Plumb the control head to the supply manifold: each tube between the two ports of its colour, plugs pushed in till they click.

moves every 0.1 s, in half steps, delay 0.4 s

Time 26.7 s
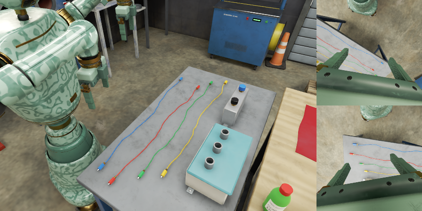C541 R446610393499600500520500598110e402566338 L463593487500600501520499598110e440551554

hold
B501501499
B504504496
R500500500 L500500500 B507508491
B510513486
B514517482
B518520479
B520522475
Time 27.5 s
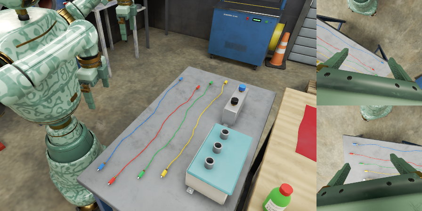C541 R446610393499600500520500598110e402566338 L464593486500600501521499598110e441551554

B522525472
B525528469
B526529468
B527530467
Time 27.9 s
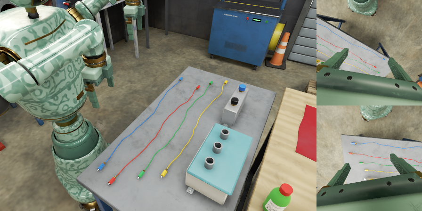C541 R451610394499600500526500596110e403566341 L474593486500600501527499596110e453551555

B528531466
B528531466
B526530467
B526529467
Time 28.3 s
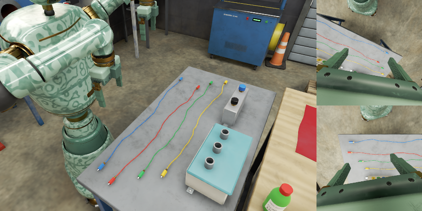C541 R456610395499600500534500594110e405566346 L487593485500600501534499594110e474551554

B524527470
B522525473
B520522476
B517519479
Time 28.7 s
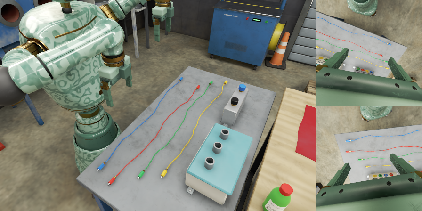C541 R465610395499600500545500590110e407566352 L505593481500600501545499589110e497551552

B513516483
B510512487
B507508491
L498498500
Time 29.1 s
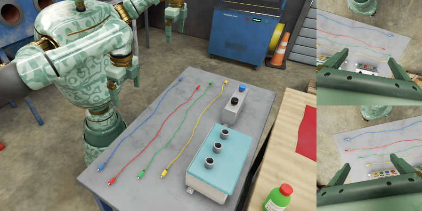C541 R471610395499600500552500586110e410566357 L518593477500600501552499586110e516551548

hold
R496498501
hold
hold
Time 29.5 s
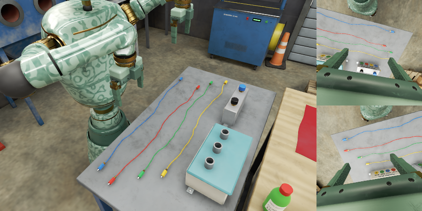C541 R473610395499600500555500584110e411566359 L523593475500600501555499584110e525551546

hold
hold
L502500498498500498500
L509504494497500497500
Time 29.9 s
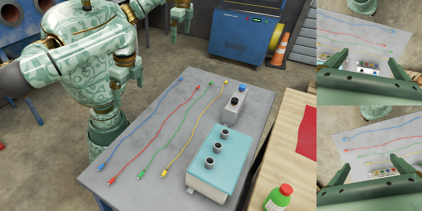C541 R473610395499600500555500584110e411566359 L523593475500600501555499584110e525551546

L519506492495498497500
L524508488495498495500e502504500
L529510485492500492500e500500500
L537512481490500490500e502506502
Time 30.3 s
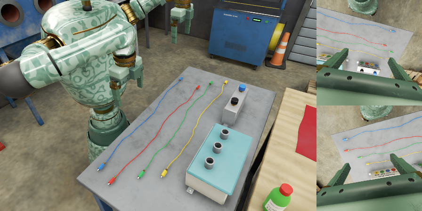C541 R473610395499600500555500584110e411566359 L523593474501600500555500584110e526552546

L545512479489500488500e506512501
L554514477488500484500e506514501
L560516476488500482500e506514501
L568518476487502478500e507516503
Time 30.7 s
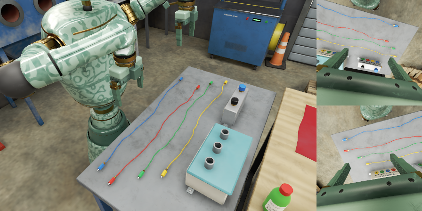C541 R473610395499600500555500584110e411566359 L529595471505600495554501584110e526552546

L577516476486504475500e507516503
L583514477485506473500e508520506
L589514477487508468500e509524504
L594512480488510464500e507520505
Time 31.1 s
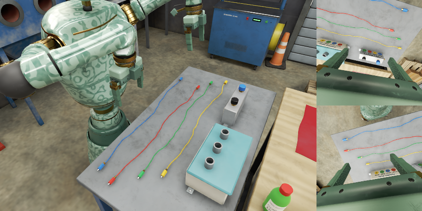C541 R473610395499600500555500584110e411566359 L541599466516598487555502584110e527555545

L599510483491512461500e507522505
L601504485494516456500e509526502
L604502488497518451500e507524505
L601500491500522449500e508528506
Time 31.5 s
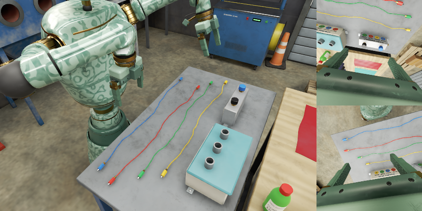C541 R473610395499600500555500584110e411566359 L557602461532592477559499581110e529559546

L597498494506526445500e508530506
L589498496511528442500e507528505
L581496496517532441500e506526507
L571498496525536439500
